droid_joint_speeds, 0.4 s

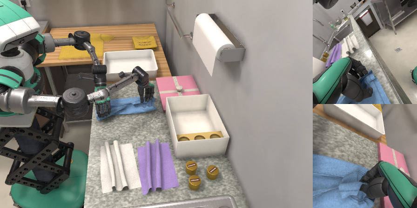R joints 92 14 -84 53 97 -66 -33, 628 -11 48, -6 -15 -99, 37 92 -16, 0, tips 16 38 125, 22 52 126, 4 47 125, -12 47 122, -28 49 110. L joints 87 34 -90 109 91 -48 -17, 401 -68 30, -1 -7 -100, -3 100 -7, 37, tips 15 -21 124, 21 -73 125, 4 -73 125, -12 -73 121, -28 -75 109. Torso joints 231. Base. Camera 552 -1064 890, 11 76 -64, 99 -14 0

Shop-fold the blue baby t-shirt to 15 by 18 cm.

[0.00, 0.00, 0.00, 0.00, 0.00, 0.00, 0.00, 1.00, 0.000, 0.000, 0.000, 0.000, 0.000, 0.000, 0.000, 0.000, 0.000, 0.000, 0.000, 0.000, 0.000, 0.000, 0.000, 0.09, -0.10, -0.04, -0.04, -0.12, -0.09, 0.27, 0.62, 0.000, 0.000, 0.000, 0.000, 0.000, 0.000, 0.000, 0.000, 0.000, 0.000, 0.000, 0.000, 0.000, 0.000, 0.000, 0.000, 0.000, 0.000, 0.000]
